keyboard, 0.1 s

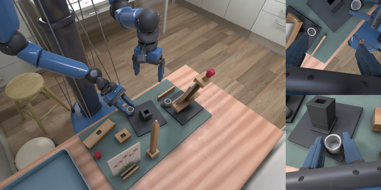R -60 696 473, 70 57 -43, -52 0 -85, 38. L 23 526 530, 4 99 -11, -90 8 43, 94. Base. Camera 1542, 0 78 63, 100 0 0

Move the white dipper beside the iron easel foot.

R> z8
